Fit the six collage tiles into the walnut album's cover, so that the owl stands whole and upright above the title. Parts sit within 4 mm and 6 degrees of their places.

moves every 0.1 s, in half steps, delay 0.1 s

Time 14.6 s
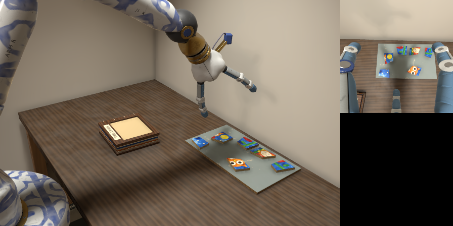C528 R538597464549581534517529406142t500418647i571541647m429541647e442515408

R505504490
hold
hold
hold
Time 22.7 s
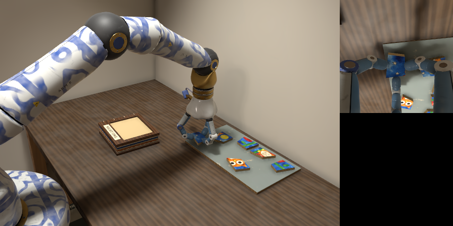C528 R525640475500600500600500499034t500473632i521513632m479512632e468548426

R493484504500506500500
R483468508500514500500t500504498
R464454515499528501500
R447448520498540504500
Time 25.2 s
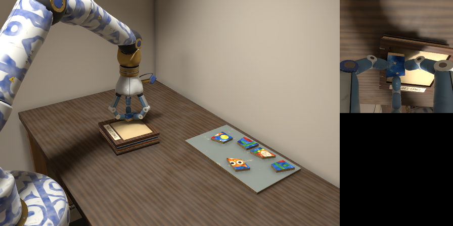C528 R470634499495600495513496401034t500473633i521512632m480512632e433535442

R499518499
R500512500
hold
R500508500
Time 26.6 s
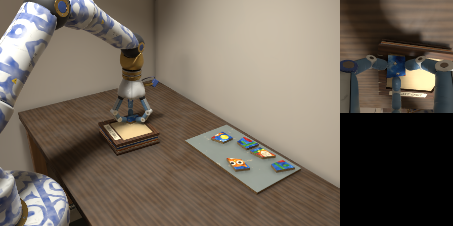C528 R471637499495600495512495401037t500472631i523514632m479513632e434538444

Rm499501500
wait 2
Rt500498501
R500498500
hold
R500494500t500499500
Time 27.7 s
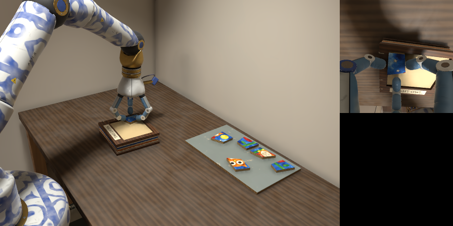C528 R471635499495600495512495401040t500470632i524514632m477514632e434537443

hold
hold
hold
R513492496503492497500t500506501i495497500m504497500e509492489
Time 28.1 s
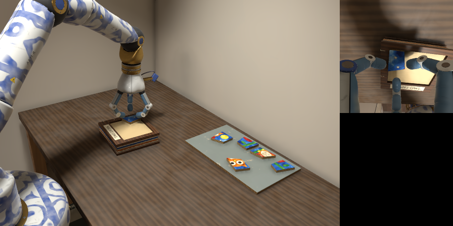C528 R471633500495600495512495401042t500470632i525515633m475515633e434536442

R530482491506484492500t500512501i490494500m509494500
R551478484509478489500t500512500i490494500m510494500
R567478481512470486500t500510500i494496500m509495500
R581482475513464482500t500499499i497498498m503499498
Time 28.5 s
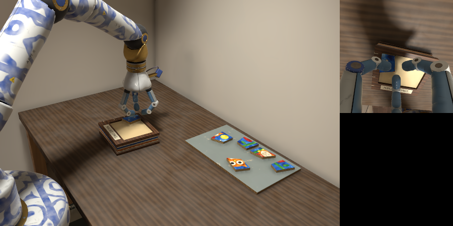C528 R479629497501600499524499403022t500482633i516510633m483510633e436533439

R588484471512462478500t500497500i498499500m502499500
R591490471509462478500t500502500i497499500m502499500
R594494471509462478500t500501499i498499499m502498499
R596498470508462476500t500502500i499499500m501499500
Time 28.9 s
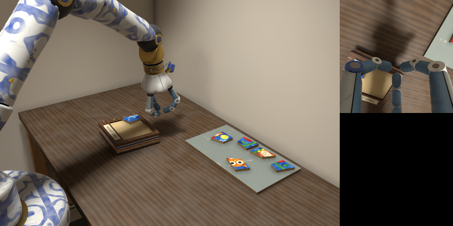C528 R498627492514599509551501414017t500483633i513508633m486508632e441529433

R594500471509464475500i499499500
R591506471508464473500t500503499i497498498m503498498
R593510470505464473500t500500501i499500500m500500501
R591516471504466472500t500502499i497498499m503499499
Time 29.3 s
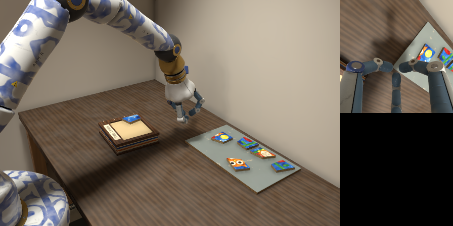C528 R518628486527594520573494431012t500484632i511507631m488507631e449529426

R591522471502466470500t500501501i501501502m499501502
R577526474502470473500i501501501
R563528479502474476500i502501501
R543526487502482482500m499500500
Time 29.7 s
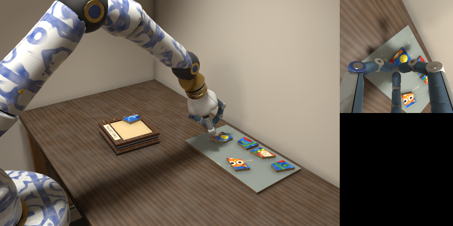C528 R536633480538588529584480451012t500485633i512507633m488507633e459532421

R526522492500490489500
R510512496500496494500
hold
hold
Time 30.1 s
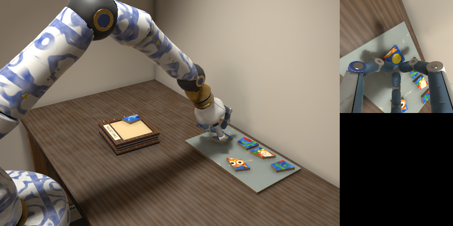C528 R541636479542585532586473457013t500486633i512507633m487507633e463536419

R500500500
R501502501
R510512513
R516520523
R518524525
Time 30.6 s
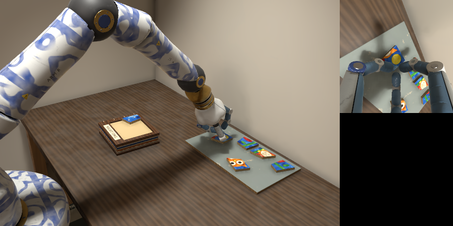C528 R542637480542585532586473457013t500486633i512507633m487507633e464537420

R512522519
R507518510
R500514503
R493508496
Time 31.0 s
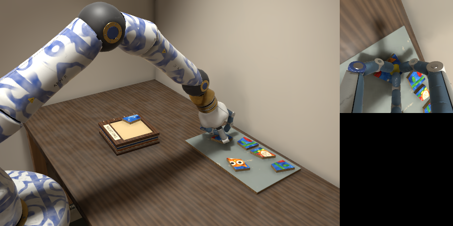C528 R545642484542585532586473457013t500486633i512507633m488507632e467543423

R485508490m499500501
R475506485t500498501
R467506479t500497502m497499502
R464504479
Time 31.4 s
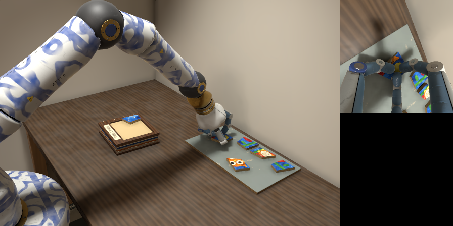C528 R542642483542585532586473457010t500488631i512507633m490508631e465541423

R464504479t500496503m496499502
R472504482m499500500
R481500488t500499501
R489494494t500501499
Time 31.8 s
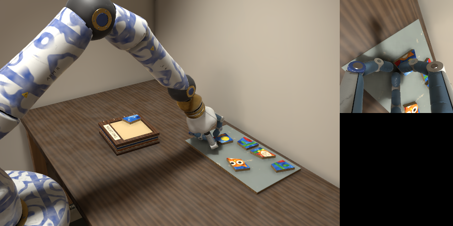C528 R535643478542585532586473457014t500484634i512507633m486507633e462536422

R496488498
R500480500m501500500
R500478500
R500484500
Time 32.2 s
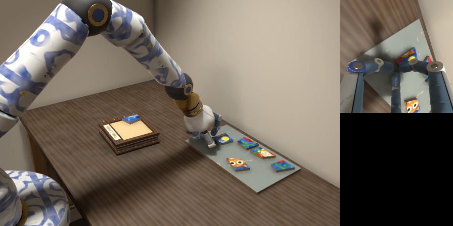C528 R534641478542585532586473457014t500485633i512507633m487507633e460534421

hold
hold
hold
R503498500t500495500i505503500m495503500
R504494502500502500500t500489500i510506500m490506500
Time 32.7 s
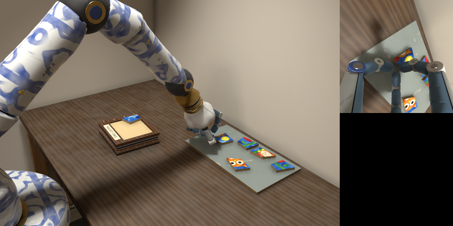C528 R534639478542585532586473457013t500485633i512507633m488507633e460533420

R507492502500504500500t500485500i514508500m486508500
R510492505499506501500t500484504i516509506m484509506
R513492505499506501500t500486509i514508509m486508509
R517492506499508501500t500491507
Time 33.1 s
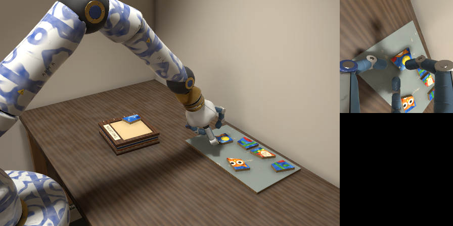C528 R535637478543585531585474454042t500470634i525515634m475514634e459533421

R518494505500508503500
R517496506500508503500t500496503
R517496506500508500500t500498501
R515496507500508500500t500501500
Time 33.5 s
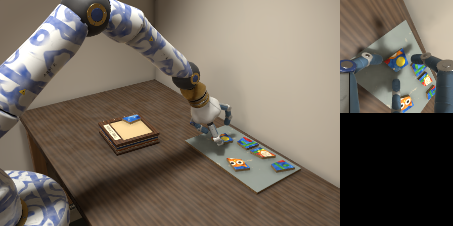C528 R539636479543586528583475450063t500461641i534520642m466519642e460535423

R518496505499508501500t500503498
R517494503499508501500t500501499
R514494506500508500500t500499500
R513496505500506500500
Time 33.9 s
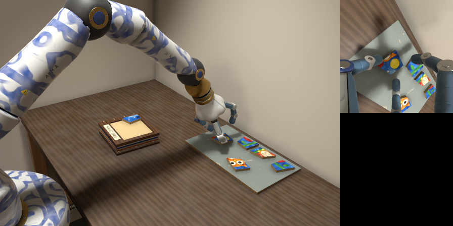C528 R543635480544587524580475445062t500462641i535520642m466519642e460538426

R508496503500506500500
R506496500
R503496500
hold
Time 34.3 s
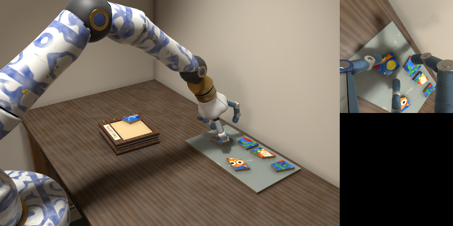C528 R545634481545587523577475442063t500461641i535520642m466519642e460539428

hold
hold
R506512503
R511522506
R508526506
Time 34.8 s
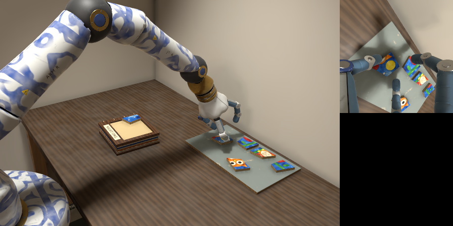C528 R545635481545587523577475442063t500461641i535520642m466519642e460540428

R504520502t500502498i497498497m502499497
R500514500t500503499i497498500m502499500
R500510500t500505499i494496499m506497499
R500508500t500502497i498499496m503499496
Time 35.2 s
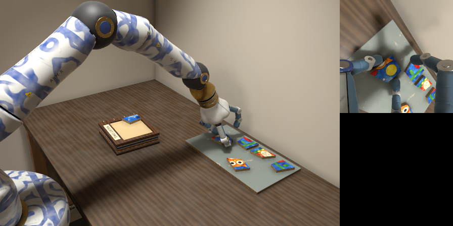C528 R547640482545587523577475442059t500462640i532519640m467519640e462543429

R500506500t500501499i499500499m501500499
R500506500t500501500i497499499m503498499
R500506500t500500499i499499496m501499496
Rt500502496i501500499m499500499
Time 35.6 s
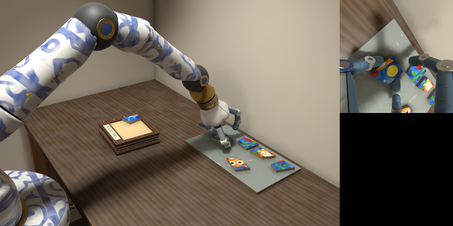C528 R547641482545587523577475442054t500465639i530517639m470517639e462544430

Rt500501499i500500499m501500499
Rt500503500i497498500m504498500
Rt500504499i494497497m506496497
R499500499
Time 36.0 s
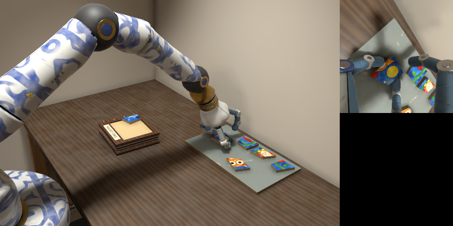C528 R547642482545587523577475442051t500466637i528516637m472517637e462544430

R489500494t500504497
R478498488t500505495i497498495m504496494
R464498482t500506495m504495495
R454498478
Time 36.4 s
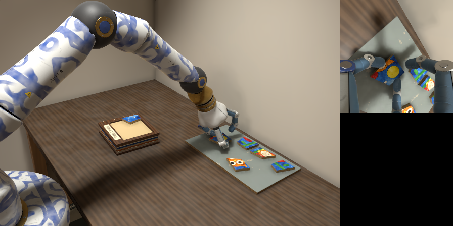C528 R544642481545586523577475442044t500467635i523514633m474517635e461542429

R458500479
R469502485t500503498m503496498
R485502493t500501500m501498500
Rt500499500m499500500
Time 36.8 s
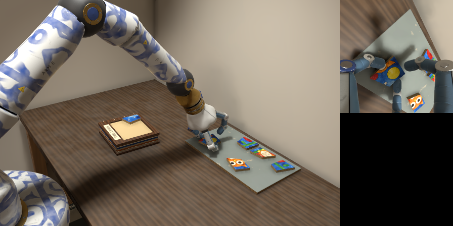C528 R536642477545586523577475442042t500468633i521512630m474517633e456536429

Rt500499502i502501500
Rt500499502m498501501
Rt500497505i503502501m498501503
Rt500494507i506504506m495503507
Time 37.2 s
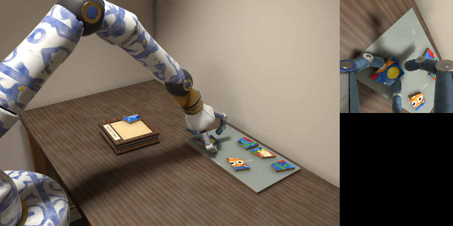C528 R535642477545586523577475442046t500466635i522513630m472518633e456536428

Ri508505508m496501505
Rt500496502i507504507
Rt500496500m498499501
Rt500496499i502501502
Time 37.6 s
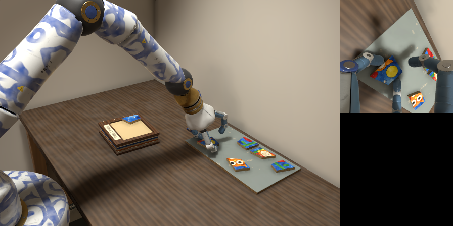C528 R535641476545586523577475442056t500464640i530517637m469520639e456536428

Rt500498497m498498500
Rt500500496
R500502500m497498501
R499498501t500500501
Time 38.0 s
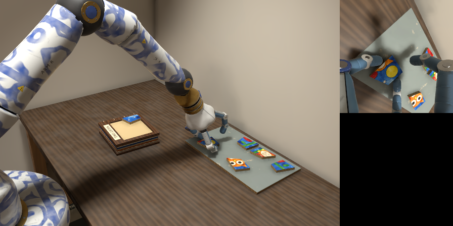C528 R536641476545587523577475442058t500462637i532519639m469520638e456536428

R497494500t500500503
R499492499m497498501
R500488500t500500502m498499500
R500484500t500500501m501501500
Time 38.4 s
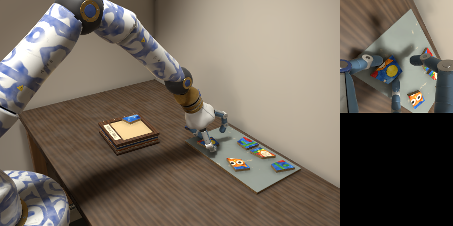C528 R535640476545587523577475442059t500462638i532519639m466518640e455535428

R500478500
R500476500e497488489
R500484500e500492492
Re500498497
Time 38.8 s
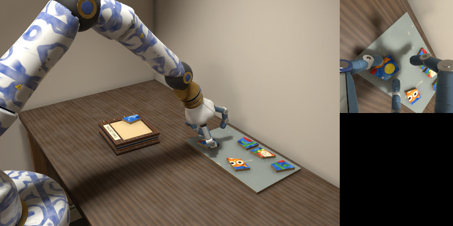C528 R535636476545586523577475442059t500462639i532519639m467519640e454533427

R500498500
hold
hold
hold
